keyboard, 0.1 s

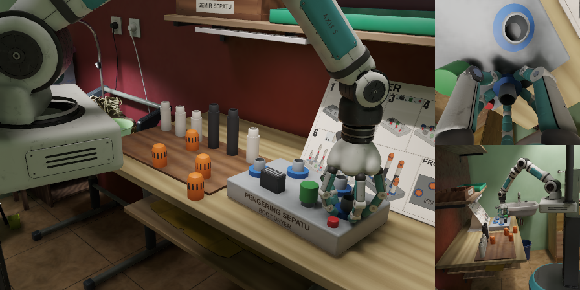R 271 422 719, 1 100 -1, 57 -1 -82, 48, tips 0 -32 146, 31 -11 147, 19 25 147, -19 26 147, -30 -10 146. Base. Camera 1254, 0 37 93, 100 -1 0

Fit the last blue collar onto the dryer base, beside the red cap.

> z5 thumb 0 -2 0 index 2 -1 0 middle 2 1 0 ring -1 2 0 little -2 -1 0
